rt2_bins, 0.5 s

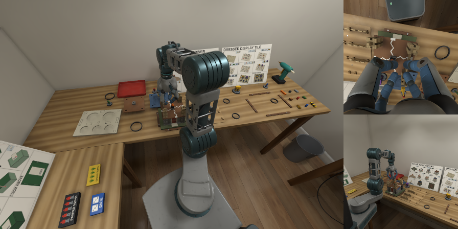R 521 -112 173, 0 -1 -100, 80 60 0, 25, tips 0 -22 157, 22 0 158, 0 22 158, -22 0 157. Base. Camera 9 127 706, 57 -30 -76, -46 -89 0

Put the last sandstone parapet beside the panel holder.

0 134 144 111 129 128 99 215 128 128 128 128 128 128 128 128 128 128 128 128 128 128 128
